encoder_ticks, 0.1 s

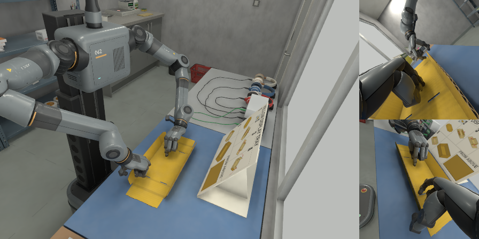R joints 51 89 -83 127 81 -30 1, 432 -225 848, -19 -1 -98, 63 77 -13, 34, tips 17 11 112, 27 81 113, 6 44 75, -13 40 67. L joints 42 50 -81 94 -18 16 59, 476 -39 835, 18 -46 -87, -7 87 -48, 0, tips 24 -43 81, 23 -47 124, 6 -44 75, -13 -40 67. Torso joints 679. Camera 829 -698 1541, -36 75 -56, 87 49 10
2629,3057,1103,3494,2966,1711,2058,34,17,11,112,27,81,113,6,44,75,-13,40,67,2524,2612,1125,3121,1848,2235,2714,0,24,-43,81,23,-47,124,6,-44,75,-13,-40,67,679

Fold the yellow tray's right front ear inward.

2654,3012,1085,3444,2929,1719,2121,34,17,11,112,28,81,113,6,44,74,-13,40,67,2521,2603,1118,3104,1846,2234,2709,0,24,-44,81,22,-35,118,6,-44,75,-13,-40,67,678
